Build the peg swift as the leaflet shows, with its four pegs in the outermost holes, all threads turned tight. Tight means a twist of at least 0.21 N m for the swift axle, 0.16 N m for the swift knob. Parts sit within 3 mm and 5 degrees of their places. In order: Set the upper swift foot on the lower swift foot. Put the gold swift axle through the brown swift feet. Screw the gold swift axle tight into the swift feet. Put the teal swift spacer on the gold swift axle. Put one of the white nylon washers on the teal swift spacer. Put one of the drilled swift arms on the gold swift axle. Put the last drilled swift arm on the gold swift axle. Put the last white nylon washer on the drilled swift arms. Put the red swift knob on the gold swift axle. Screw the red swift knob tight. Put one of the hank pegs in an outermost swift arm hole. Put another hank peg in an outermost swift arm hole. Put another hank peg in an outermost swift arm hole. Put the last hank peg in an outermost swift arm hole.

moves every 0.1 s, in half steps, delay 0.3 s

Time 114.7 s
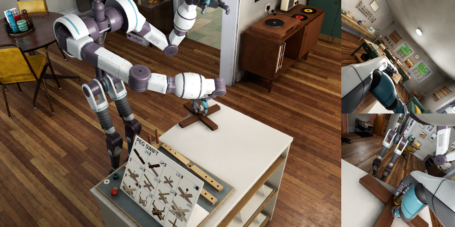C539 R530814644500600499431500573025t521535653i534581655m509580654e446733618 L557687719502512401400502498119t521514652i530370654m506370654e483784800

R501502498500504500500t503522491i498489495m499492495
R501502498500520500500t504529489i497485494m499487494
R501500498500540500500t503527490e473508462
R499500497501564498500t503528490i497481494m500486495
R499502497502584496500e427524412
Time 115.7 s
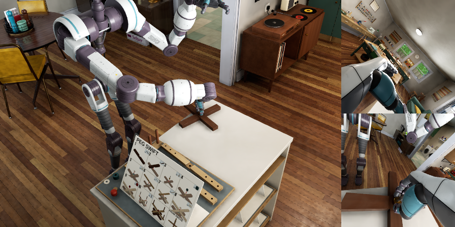C539 R530814644499600497496503600017t521541652i534579654m509577653e432737600 L557687719502512401400502498119t521513652i530370654m506370654e483784800

R499502497502572494500
R498502499503568497500
R497502501502566496500e457522479
R497504503502566496500e450568500
R495504507502568496500e448608525
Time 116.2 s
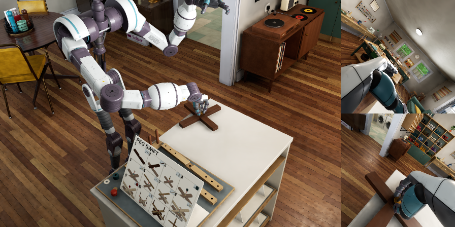C539 R529814643499600499566502575016t521541652i534579654m508576653e413738583 L557687719502512401400502498119t521514652i530370654m506370654e483784800

R496504505499572497500e456614542
R497504503499576497500
R498504504497570497500
R498504504497556497500
R498504504498534499500
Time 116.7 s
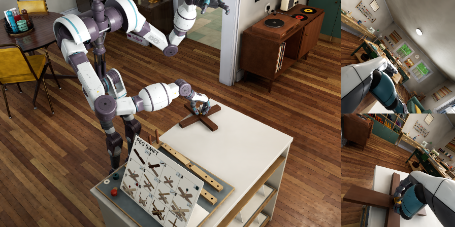C539 R528814643499600500599501514016t520541652i534579654m508577653e401759587 L557687719502512401400502498119t521514652i530370654m506370654e483784800

hold
hold
hold
R500504500
R500508500498502499500
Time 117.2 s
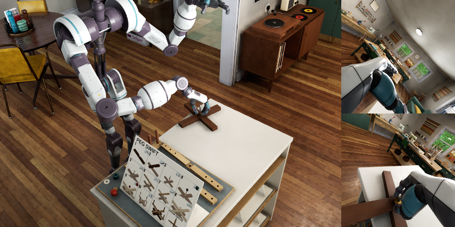C539 R528814643500600500599500487016t519541651i534578654m508577653e401765592 L557687719502512401400502498119t521514652i530370654m506370654e483784800

R500510500t508528489
hold
R500512500500506500500
R500512500500520500500
R499512502500532500500
R499512502500538500500
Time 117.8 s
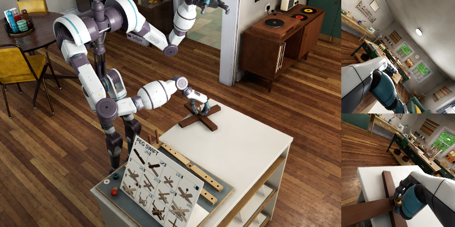C539 R528814643500600499599500485016t519541651i534578654m508577653e401765593 L557687719502512401400502498119t521513652i530370654m506370654e483784800

R499512502499538502500
R499512502497538501500
R499512502498538499500t511527489i496482493m500485493
R499512502498540499500
R497512501499540502500
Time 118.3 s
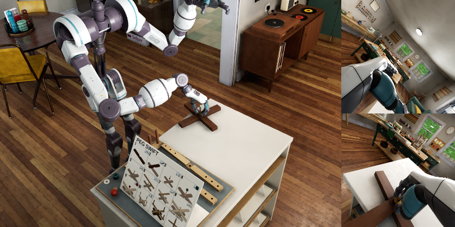C539 R528814644500600500589500455015t517542651i535578654m508577654e404771600 L557687719502512401400502498119t521513652i530370654m506370654e483784800

R498510504499540502500
R498512504497534501500t514528490
R498512504497520501500
hold
hold
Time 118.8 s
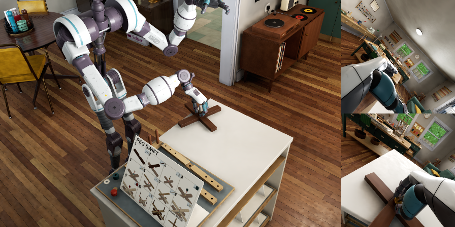C539 R528814644500600500571500430015t515542651i534577654m508578653e407775608 L557687719502512401400502498119t521513652i530370654m506370654e483784800

Rt517528490
hold
hold
Rt518528490m500483493
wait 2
Rt519528489i496482493e502494496
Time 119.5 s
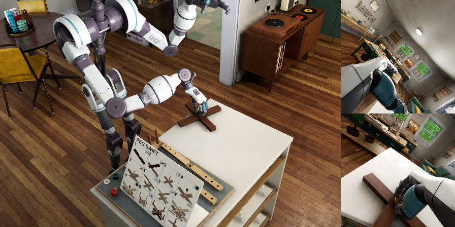C539 R528814644500600499568499427015t515542651i534577654m508578654e409776610 L557687719502512401400502498119t521514652i530370654m506370654e483784800

R500510500e510474478
Re517454461
Rt520529489e520444459
Re521442461
Re522440464
Re523438466
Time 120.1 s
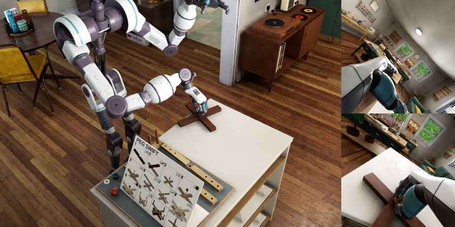C539 R528814644500600499568499427015t516542651i534577654m508578654e411770605 L557687719502512401400502498119t521514652i530370654m506370654e483784800

R501508498502502501500e523434471
Rt496523491i497486495e524432474
Rt489516493i500491497m500494498e527430477
Ri500490498m500498501e528428481
R500498500t486487506i502507503m501512508e528426486
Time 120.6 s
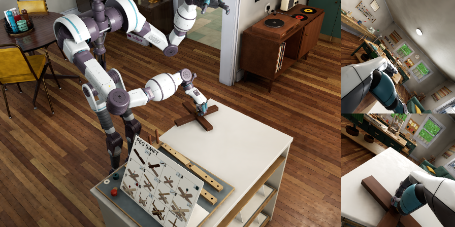C539 R529816644500600499568499426000t537556647i531569651m508562647e418750594 L557687719502512401400502498119t521513652i530370654m506370654e483784800

Ri501504503e529426489
R500500500e529426493
Rt496491502e529428497
Rt497492502e530426502
R500500500e530426506
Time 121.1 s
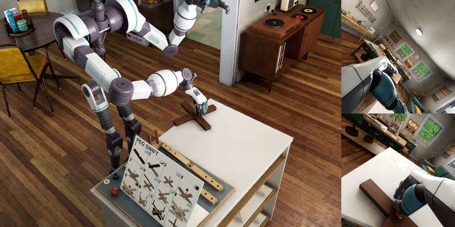C539 R528815644500600499567499426005t523548652i533574655m509572654e424734591 L557687719502512401400502498119t521514652i530370654m506370654e483784800

R500500500500500500500t497494502e532426512
Rt498495501e525438513
hold
hold
Rt499497500
